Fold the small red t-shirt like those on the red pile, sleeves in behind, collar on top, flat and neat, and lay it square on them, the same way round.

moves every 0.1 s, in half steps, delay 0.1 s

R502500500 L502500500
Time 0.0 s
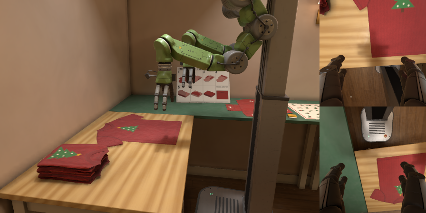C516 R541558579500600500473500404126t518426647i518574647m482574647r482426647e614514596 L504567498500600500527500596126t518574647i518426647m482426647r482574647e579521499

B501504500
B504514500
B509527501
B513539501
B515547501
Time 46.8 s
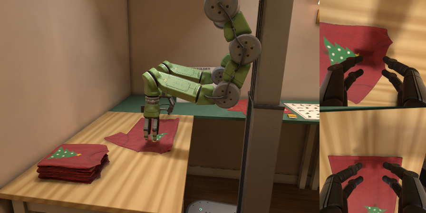C516 R504600576497600500598503483047t519469646i518531646m482531646r482468646e580544557 L489600487498600501485500401045t518530646i518470646m482470646r482531646e562547459

R484500503 L484500505500536498500
R484502503500500498500 L484502503500538498500
R486502503 L484502503500538500500
R484502503 L486504505500538500500
R484504503 L486504505500536500500
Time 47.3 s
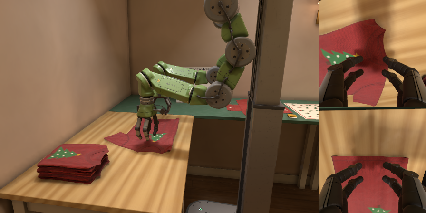C516 R499601577500600500599500483047t519469646i518531646m482531646r482468646e574544559 L484601488500600501452501412045t518530646i518470646m482470646r482531646e556548461

R484504503 L484504503500536502500
R486504503 L484504503500538502500
R486504503 L484504503500538500500
R486506503 L486504503500538500500
R484504505 L484504505500538502500
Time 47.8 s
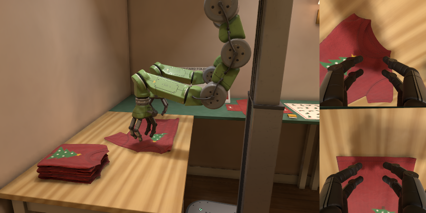C516 R495602578500600500599500483047t519469646i518531646m482531646r482468646e570544560 L480603490500600500424501435045t518530646i518470646m482470646r482531646e551549463

R484506503 L484506505500536502500
R484504503 L486506503500536500500
R484504503 L486504503500538500500
R484504503 L484502503500538500500
R486504503 L484504503500536500500
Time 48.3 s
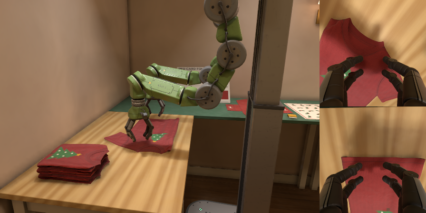C516 R489604579500600500599500483047t519469646i518531646m482531646r482468646e564544561 L474604491500600500405500468045t518530646i518470646m482470646r482531646e546550465

R486502503 L486504503500536500500
R486502503 L486502505502534502500
R486502503 L488502503502532502500
R488500501 L488500501500528502500
R490498501 L492500501500524500500
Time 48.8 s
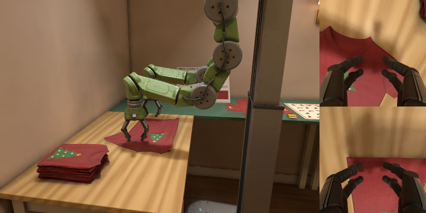C516 R485605580500600500599500483047t519469646i518531646m482531646r482468646e560544562 L470605492500600501400500500045t518530646i518470646m482470646r482531646e542550466

R494500502 L494500502500520500500
R494500502 L494498502500516500500
L496498502500512500500
R498498500 L498498502500508500500
L500498500500504502500
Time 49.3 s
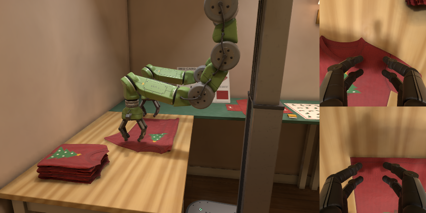C516 R483605580500600501599500483047t519469646i518531646m482531646r482468646e558543562 L468605492501600501401500516045t518530646i518470646m482470646r482531646e540550467

L500498500500502502500
hold
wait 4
L504498498
R502498498
hold
